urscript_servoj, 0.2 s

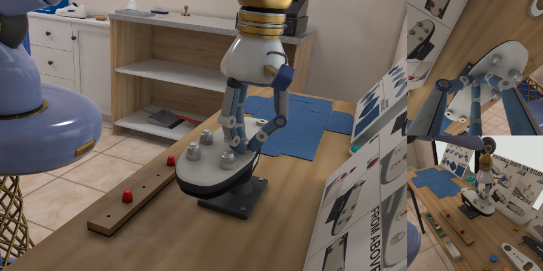R joints -34 49 -63 85 44 74 140, 575 -31 149, 0 0 -100, -99 -12 0, 11, tips 0 -13 147, 13 5 146, -11 8 146. Torso joints 494. Base. Camera 703 -518 356, -34 86 -38, 91 40 8
servoj([-0.5964, 0.8467, -1.0993, 1.4777, 0.7681, 1.2938, 2.4459])
rq_move(236)
set_thumb([0.000, -0.013, 0.147])
set_index([0.013, 0.005, 0.146])
set_middle([-0.011, 0.008, 0.146])
set_torso([0.494])
set_base([0.000, 0.000, 0.0000])

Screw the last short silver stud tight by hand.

servoj([-0.6021, 0.8607, -1.1219, 1.4728, 0.7864, 1.3116, 2.5740])
rq_move(255)
set_thumb([0.000, 0.002, 0.138])
set_index([-0.008, 0.000, 0.135])
set_middle([0.007, -0.006, 0.133])
set_base([0.000, 0.000, -0.0001])
